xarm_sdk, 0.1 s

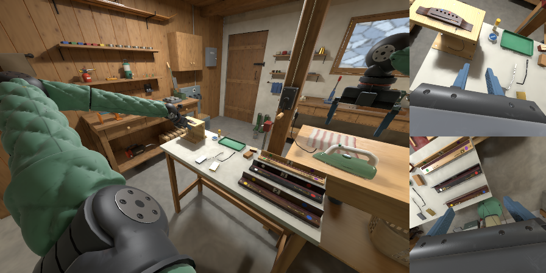R 762 90 1258, 0 0 -100, 0 -100 0, 110. L 570 814 1053, 66 18 -73, 27 -96 0, 37. Camera 118 77 1450, 56 68 -48, 77 -64 0
right.set_servo_cartesian([762.1, 89.8, 1258.4, 179.9, 0.1, 0.0])
right.set_gripper_position(850)
left.set_servo_cartesian([569.9, 814.1, 1053.1, 179.8, -43.0, 15.6])
left.set_gripper_position(284)

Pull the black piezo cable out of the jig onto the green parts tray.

right.set_servo_cartesian([762.4, 89.7, 1257.8, 179.9, 0.0, 0.0])
left.set_servo_cartesian([576.5, 836.6, 1021.8, 180.2, -50.5, 17.9])
